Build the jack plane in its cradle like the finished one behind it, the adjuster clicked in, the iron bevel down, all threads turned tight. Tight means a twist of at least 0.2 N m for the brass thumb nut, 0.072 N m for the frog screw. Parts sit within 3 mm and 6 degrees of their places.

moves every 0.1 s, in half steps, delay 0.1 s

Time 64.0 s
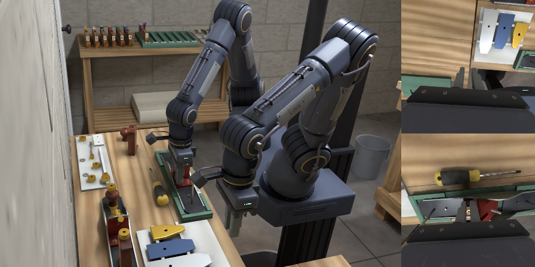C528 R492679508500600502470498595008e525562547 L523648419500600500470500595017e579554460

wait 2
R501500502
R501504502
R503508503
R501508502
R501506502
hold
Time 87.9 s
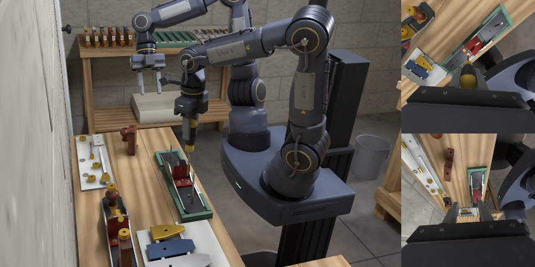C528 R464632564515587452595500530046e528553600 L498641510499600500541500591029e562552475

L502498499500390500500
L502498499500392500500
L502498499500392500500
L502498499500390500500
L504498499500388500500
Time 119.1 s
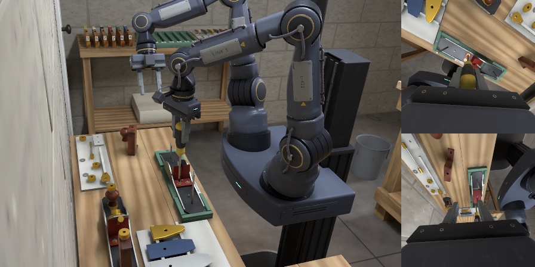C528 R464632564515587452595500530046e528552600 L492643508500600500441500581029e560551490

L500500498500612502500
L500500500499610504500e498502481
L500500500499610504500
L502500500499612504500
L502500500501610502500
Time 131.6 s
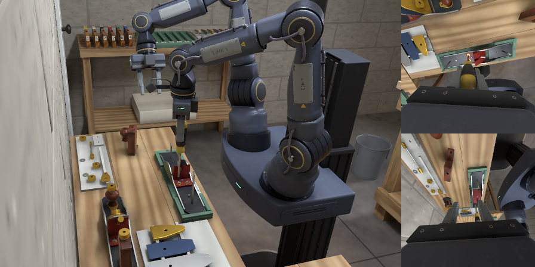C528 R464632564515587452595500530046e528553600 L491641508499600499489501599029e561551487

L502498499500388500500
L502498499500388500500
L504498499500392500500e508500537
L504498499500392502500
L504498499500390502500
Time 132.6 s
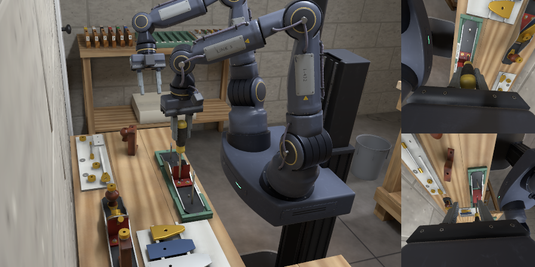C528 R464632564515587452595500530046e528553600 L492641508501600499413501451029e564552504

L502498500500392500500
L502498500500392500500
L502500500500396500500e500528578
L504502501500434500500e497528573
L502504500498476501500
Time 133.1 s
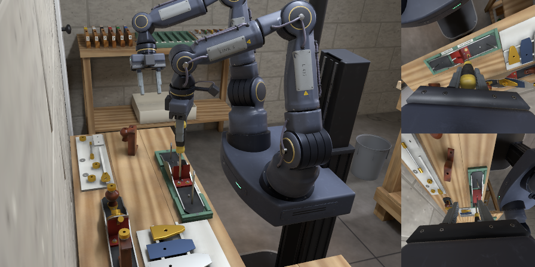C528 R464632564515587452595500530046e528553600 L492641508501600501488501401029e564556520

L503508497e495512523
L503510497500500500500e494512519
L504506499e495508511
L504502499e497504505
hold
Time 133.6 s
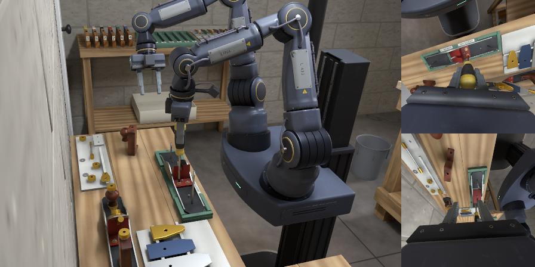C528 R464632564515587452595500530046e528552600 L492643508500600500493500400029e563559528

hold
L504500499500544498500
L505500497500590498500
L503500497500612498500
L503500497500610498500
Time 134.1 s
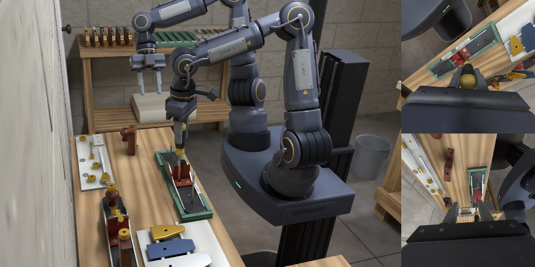C528 R464632564515586452595500530046e528552600 L492643508500600500454500411029e564557523

L503500497500612498500
L503500497500614498500
L501500496499614498500
L501500496498612500500
L501500496498612500500
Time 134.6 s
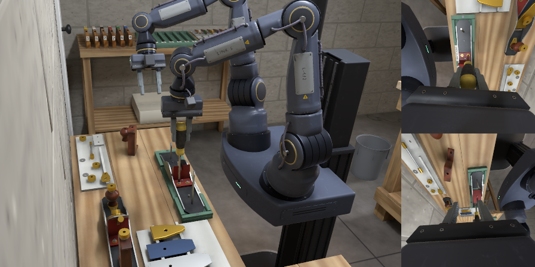C528 R464632564515586452595500530046e528553600 L492643508500600499400500491029e563552507

L501500496498612500500
L500500498498610500500e494498466
L500500498498614501500
L500500498498610501500
L500500498500612502500
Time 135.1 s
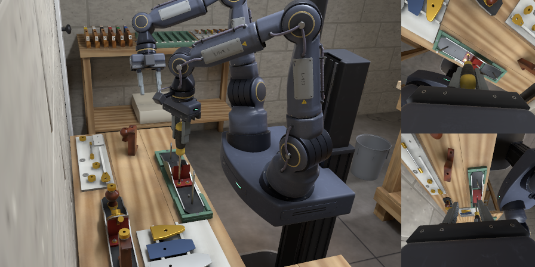C528 R464632564515587452595500530046e528553600 L492643508500600499440500580029e562551496

L500500498500610502500
L500500500500612502500e495500476
L502500500500614502500
L502500500499612504500
L502500500499610504500
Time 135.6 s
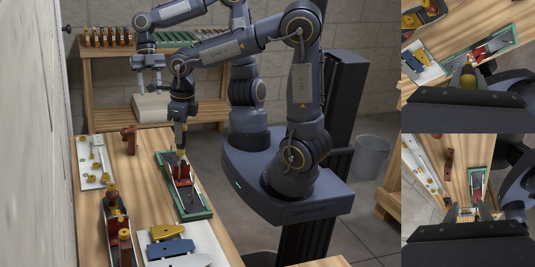C528 R464632564515587452595500530046e528553600 L492643508500600500535500594029e560551488

L502500500500612502500
L502500500501612502500
L502500500501612502500
L504500501501612502500e495502485
L504500501501612502500
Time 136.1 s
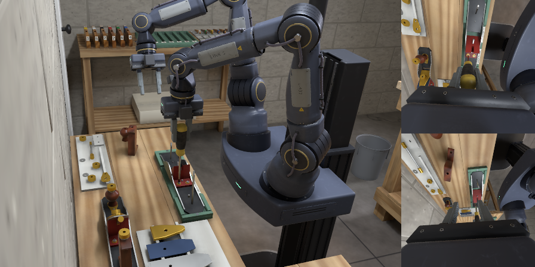C528 R464632564515587452595500530046e528553600 L492643508500600501598500521029e558552481

L504500501502612500500
L504500501502610500500
L504500501502614500500
L504500501502614500500
L504500499502614499500
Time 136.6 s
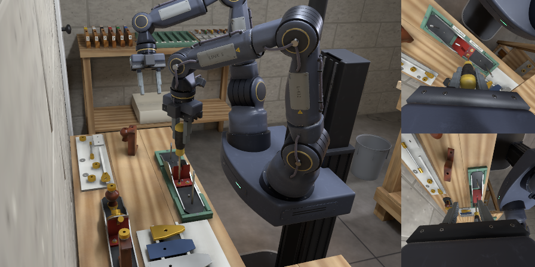C528 R464632564515587452595500530046e528552600 L492643508500600500570500429029e557553476

L504500499500612498500
L504500499500610498500e492504490
L502500499500604498500
L502500499500568498500
L504500499500528498500
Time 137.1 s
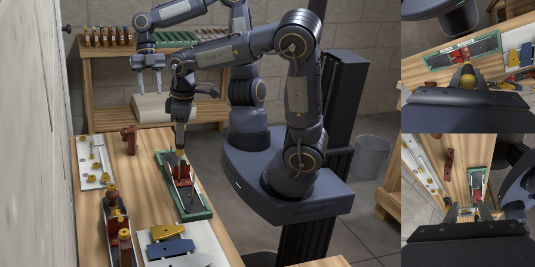C528 R464632564515587452595500530046e528552600 L492643508500600500482500402029e555554473

hold
hold
L504496499500492498500
L504490499500484498500
L504488501500480498500
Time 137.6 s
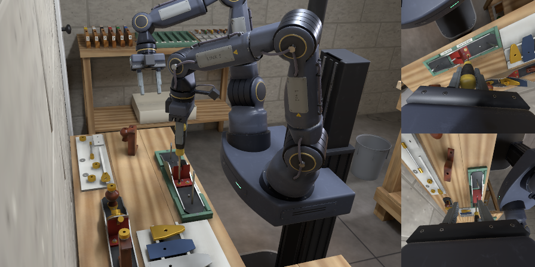C528 R464632564515587452595500530046e528552600 L492643508500600500481500402029e555554472

L502488500500474498500
L500492500500446500500
L502496500500412500500
L501498502500394500500
L502498500500390500500
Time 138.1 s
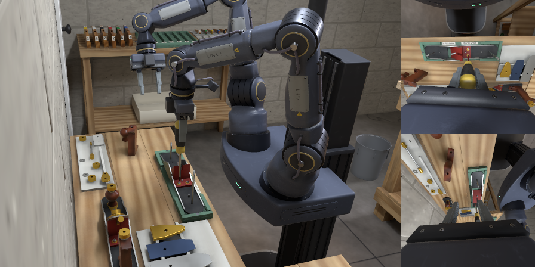C528 R464632564515587452595500530046e528552600 L492641508501600501530501405029e556553473

L502498500500392500500e508494520
L502500500498388500500
L500500502498390500500
L500498500500390500500
L500498498500390500500
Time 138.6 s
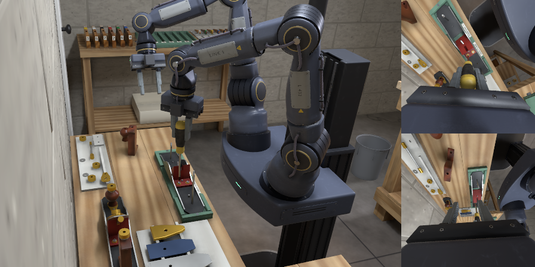C528 R464632564515587452595500530046e528552600 L492641508500600501596500472029e558552478

L502498499500390500500
L500498500500390500500
L502498500500392500500e509496525
L500500498500392500500
L500500498500392500500
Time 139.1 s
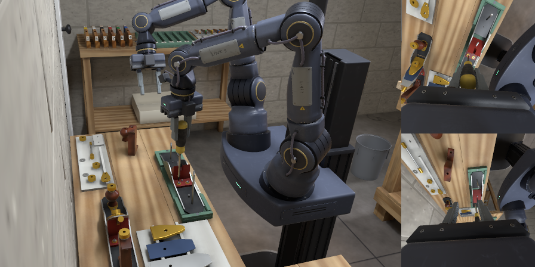C528 R464632564515587452595500530046e528552600 L492641508499600501576500565029e559551482

L500498498500392500500
L502498499500390500500
L502498499500392500500
L503498497500390500500e507498532
L502498499500392500500
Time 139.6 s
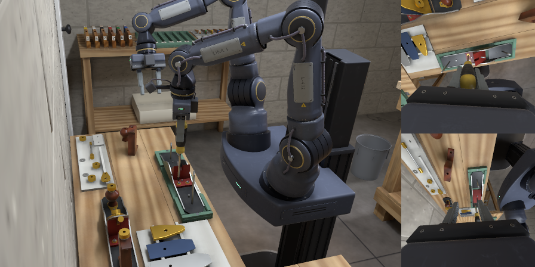C528 R464632564515587452595500530046e528552600 L491641508499600500489500599029e561551488

L502498499500390500500
L502500499500392500500
L505498497500388500500
L504498499500390500500
L504498499500390500500e506506546
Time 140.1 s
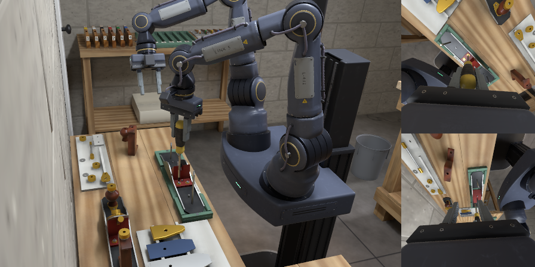C528 R464632564515587452595500530046e528552600 L492641508500600499411500545029e562551496

L504500499500392500500
L504498499500392500500
L504498499500390500500
L504498501500392500500
L504500501498390500500
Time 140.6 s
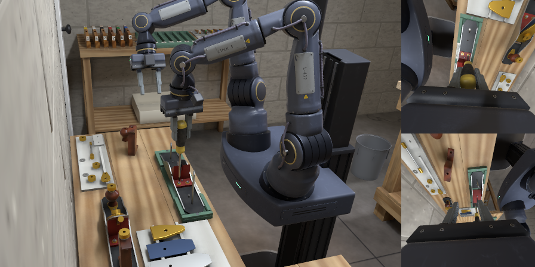C528 R464632564515587452595500530046e528553600 L492641508501600500413501451029e564552508

L504500501498390500500
L502498500500392500500
L502498499500398500500e498528569
L502502499500434500500e496528561
L504504501e497520538
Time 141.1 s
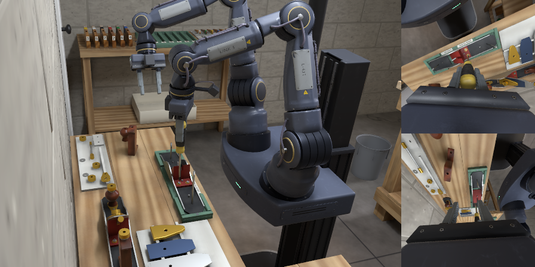C528 R464632564515587452595500530046e528553600 L492641508501600500488501401029e564557523

L502508499500496500500e496508516
R502498499 L502510499
hold
hold
hold
L503506497500546502500
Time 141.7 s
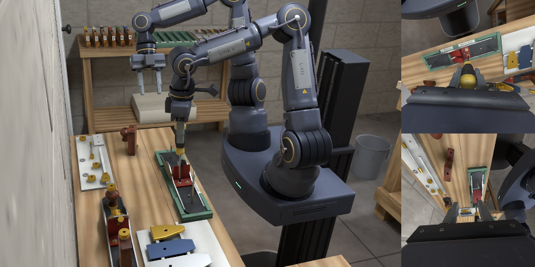C528 R464632564515587452595500530046e528553600 L492642508502600500493501400029e563560528

L503506497500590502500
L503506497500610500500
L501506496500612500500
L501506496500614500500
L501506496502614500500
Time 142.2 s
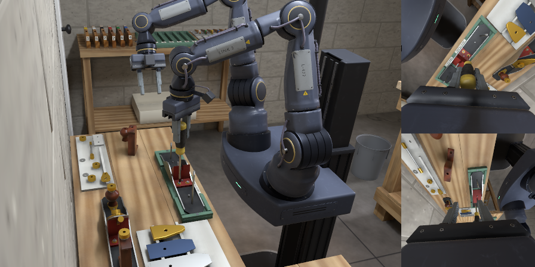C528 R464632564515586452595500530046e528553600 L492642508501600499431500428029e563555518

L501506496502614500500
L501506496502616500500
L500506498500614502500
L500506498500614502500e495494458
L500506498500616502500
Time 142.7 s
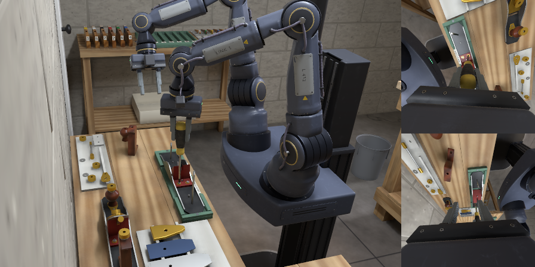C528 R464632564515587452595500530046e528553600 L492642508501600499402501519029e562551503

L500506498502616500500
L500506500502616500500
L502506500500614502500
L502506500500614502500
L502506500502614500500e494500472
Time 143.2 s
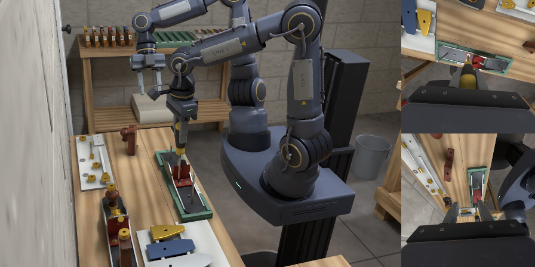C528 R464632564515587452595500530046e528553600 L491643508500600499465501594029e561551492

L502506500502614500500
L502506500500614500500
L504506501500614500500
L504506501502614500500
L504506499502614500500
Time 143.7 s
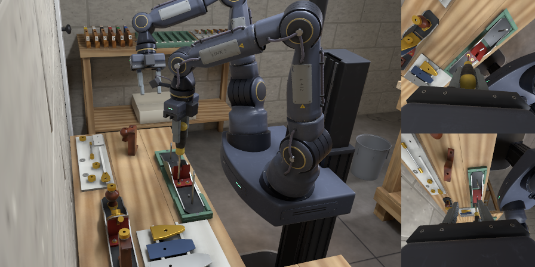C528 R464632564515587452595500530046e528552600 L491643508499600500560501580029e559551485

L504506499502616500500
L504506499500616500500e494504482
L504506499500616500500
L504506499500614500500
L504506499500614500500
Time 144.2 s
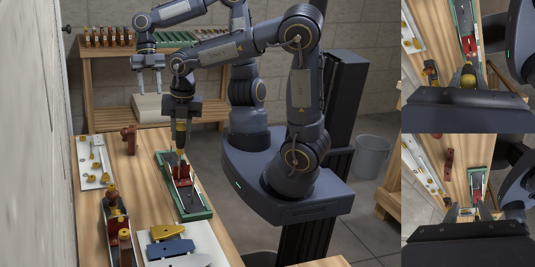C528 R464632564515587452595500530046e528553600 L492643508500600501600500492029e558552479

L504506499500612500500
L505506497500614500500
L505506497500616500500e493504486
L505506497500616500500
L503506497500614500500
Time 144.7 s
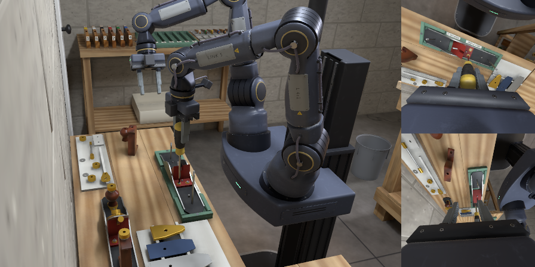C528 R464632564515587452595500530046e528553600 L492643508501600501547501412029e556553475

L503506497500608500500
L503506497500570500500
L502506499500528500500
hold
hold
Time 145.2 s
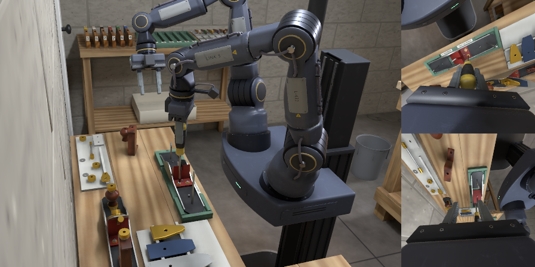C528 R464632564515587452595500530046e528553600 L492643508501600501478501402029e554554472

L504502499500494502500
L504496499500486502500
L502492499500482500500
L500490498500476500500
L502492500500444500500
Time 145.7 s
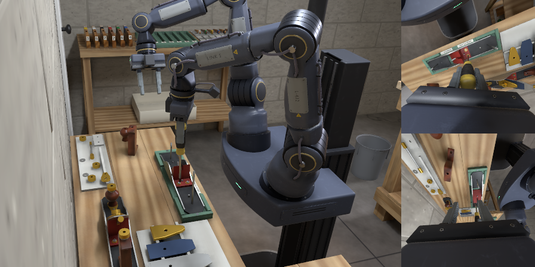C528 R464632564515587452595500530046e528553600 L492642508501600501486501401029e555554472

L503496503500410500500e508494518
L501498502500394500500
L502498500500392500500
L500498500500390500500
L500498500500388500500
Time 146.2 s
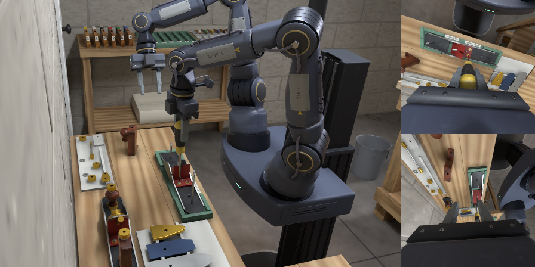C528 R464632564515587452595500530046e528553600 L492641508501600501556501417029e557553475

L502498500498390500500
L502500500498390500500
L502500500500390500500e507494522
L500500500500390500500
L500498498500388500500
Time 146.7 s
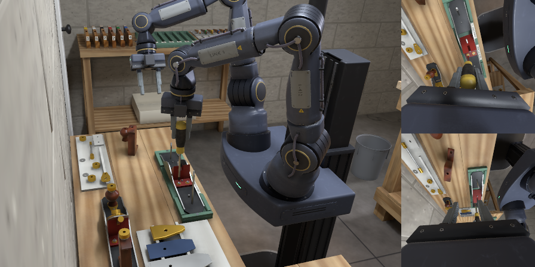C528 R464632564515587452595500530046e528553600 L492641508500600501600500501029e558552479

L500498498500390500500
L500498498500392500500
L502498499500390500500
L502498499500390500500e508498528
L502500499500396500500
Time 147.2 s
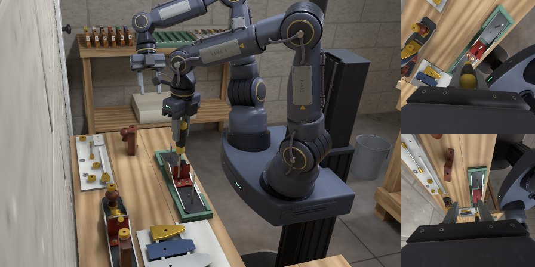C528 R464632564515587452595500530046e528552600 L491641508499600500554500584029e560551484

L500502500500434500500
L500504498500474500500
L502508499
L504510499
hold
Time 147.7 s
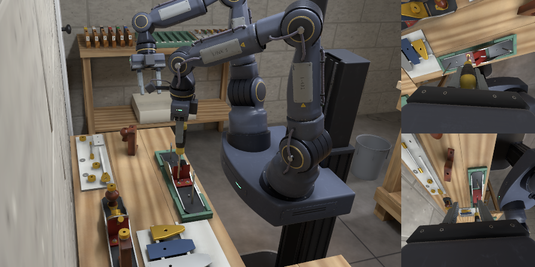C528 R464632564515587452595500530046e528553600 L491643508499600500507500600029e560551488

hold
hold
L502506499500538500500
L504506501500576500500
L504506501500596500500
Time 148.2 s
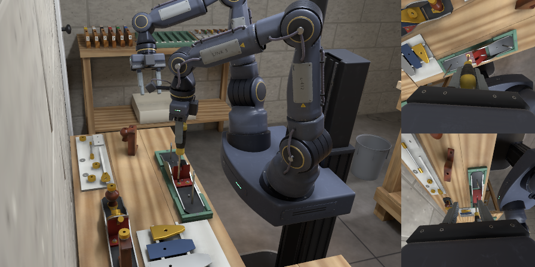C528 R464632564515587452595500530046e528553600 L491643508499600500524500597029e560551488

L504506499500596500500
L504506499500598500500
L504506499500598500500
L504506499500598500500
L504506499500598500500e495502486
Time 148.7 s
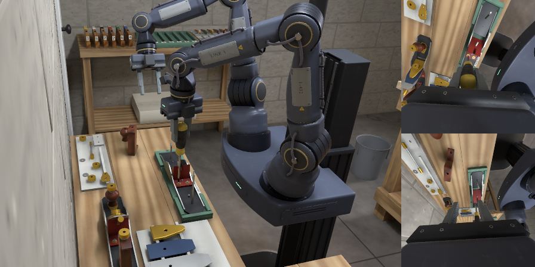C528 R464632564515587452595500530046e528553600 L492643508499600501589500546029e558552482

L504506499500596500500
L504506499500592500500
L504506499500562500500
hold
hold
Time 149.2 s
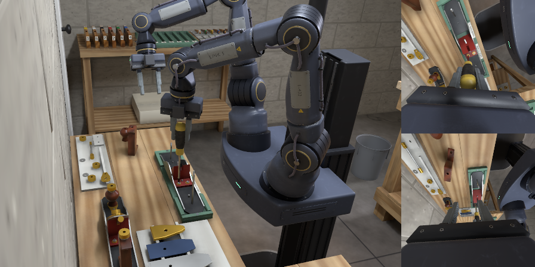C528 R464632564515587452595500530046e528553600 L492643508500600501598501480029e557552478

hold
L504506499500536500500
L504506499500566500500
L504506499500552500500
L504506499500522498500
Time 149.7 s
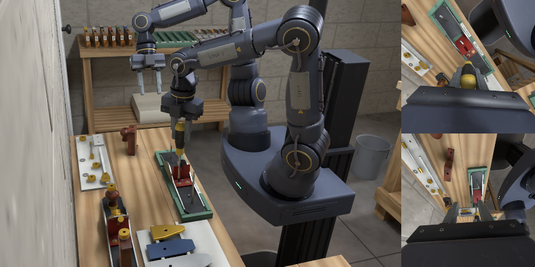C528 R464632564515587452595500530046e528553600 L492643508499600501588501453029e557553477

hold
hold
L504506499500536500500
L504506499500566498500
L504506499500552498500
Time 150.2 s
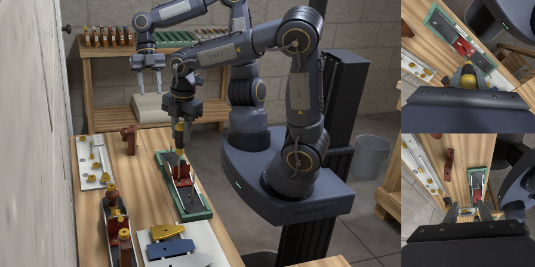C528 R464632564515587452595500530046e528553600 L492643508500600501578501437029e557553476

L504502501502522500500
hold
hold
L502502500502536499500
L502502500502564499500
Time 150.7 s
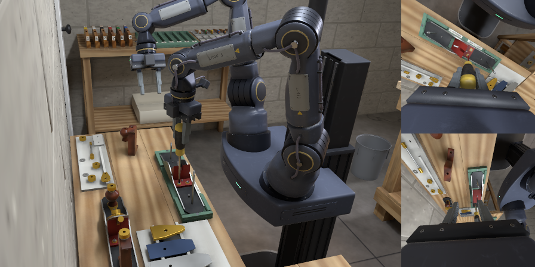C528 R464632564515587452595500530046e528553600 L492643508500600501565500424029e556553475

L504502501502552500500e496500499
hold
L504502501500504500500
hold
L504502501502506499500
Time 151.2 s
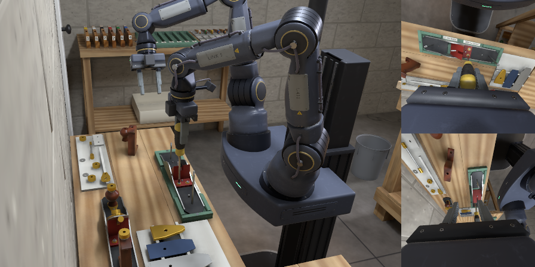C528 R464632564515587452595500530046e528552600 L492643508500600500540500409029e556553475

L504502499502536499500
L504502499500562498500
L504502501500550498500
hold
hold
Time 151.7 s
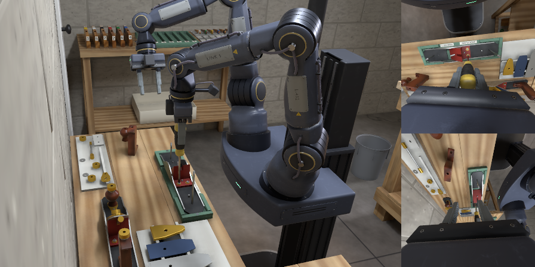C528 R464632564515587452595500530046e528552600 L492643508500600500510500401029e555554473

L504500499
L504500499502506499500
L504500499500536498500
L504500499500562498500
L504500499500548498500
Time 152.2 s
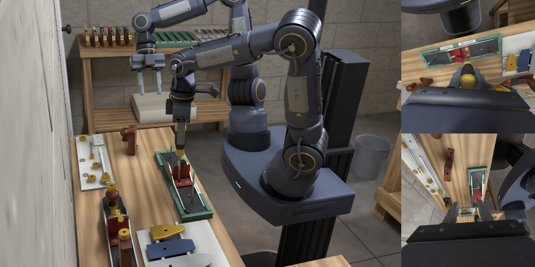C528 R464632564515587452595500530046e528552600 L492643508500600500494500400029e555554473

L504500499500522498500
hold
hold
L504496501500494498500
L504488501500486498500
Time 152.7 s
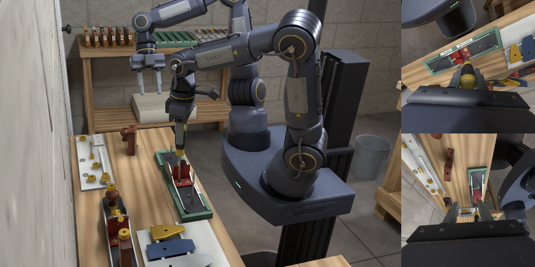C528 R464632564515587452595500530046e528552600 L492643508500600500479500402029e555554471

L502464500
L498440500502490499500
L496422501508466502500
L495414503516438504500
L493418503522418501500
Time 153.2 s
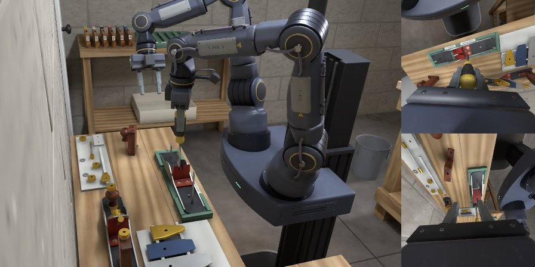C528 R464632564515587452595500530046e528552600 L492631508500600504501504400029e558553471

L491428504525412498500
L488436506526408494500
L488444506527408490500
L488452506530408484500
L487460503531412483500
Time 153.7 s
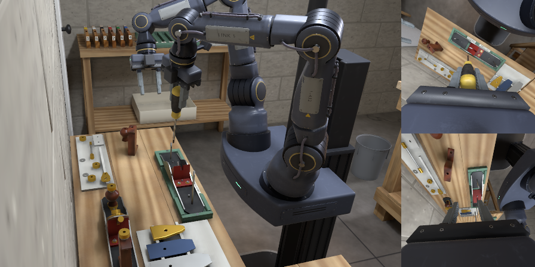C528 R464632564515587452595500530046e528552600 L488614509493597525572522434029e566552468

L486466505532412479500
L486472505533412475500
L486482505535414471500
R503498497 L487488503536416467500
R506490481496500499500 L487496503537420464500
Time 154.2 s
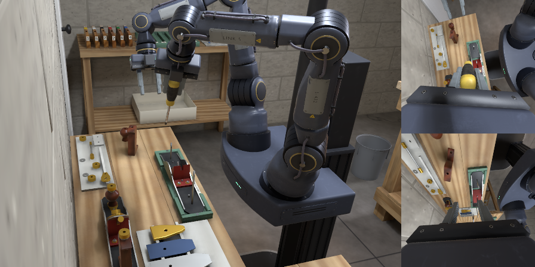C528 R464632564515587452595500530046e528552600 L484607511486588545599510512029e569552467

R511482460490500498500 L487502503538422460500
R519472437484500496500 L487510503541424456500e501500504
R523464421481498495500 L489514504541426454500
R525458411477498493500 L490522506542428450500
R523458411477500493500 L489528504541432448500
